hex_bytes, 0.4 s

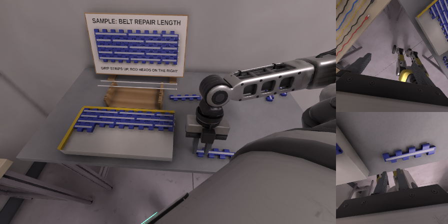R 104 420 185, -3 96 -27, 100 0 -9, 26. L -376 112 -38, 0 100 0, 85 0 53, 110. Base. Head -32 51. Camera 483, 0 78 63, 100 0 0

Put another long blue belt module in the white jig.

8448618F08077A47FCC3F800800800800800800000800800800800800
